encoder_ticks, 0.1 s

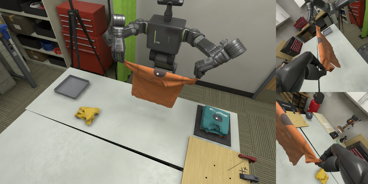R joints 93 23 -43 78 62 -102 18, 573 -133 450, -1 0 -100, 91 40 -1, 0, tips 14 41 125, 19 54 126, 5 48 126, -13 47 122, -27 49 110. L joints 98 36 -40 49 91 -115 -53, 544 315 450, -1 0 -100, -24 97 0, 0, tips 15 -39 126, 17 -51 126, 6 -45 63, -10 -43 56, -22 -41 51. Torso joints 280. Base. Camera 1289 230 1026, -64 -23 -73, -36 93 2
3104,2313,1562,2941,2758,888,2256,0,14,41,125,19,54,126,5,48,126,-13,47,122,-27,49,110,3164,2455,1597,2603,3087,744,1441,0,15,-39,126,17,-51,126,6,-45,63,-10,-43,56,-22,-41,51,280,0,0,2048

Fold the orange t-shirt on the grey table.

3110,2310,1578,2953,2750,871,2260,0,19,75,108,20,34,117,5,38,120,-13,47,122,-27,49,110,3174,2463,1597,2622,3097,743,1455,0,19,-75,109,23,-20,108,6,-45,63,-11,-42,56,-21,-41,51,260,0,0,2048
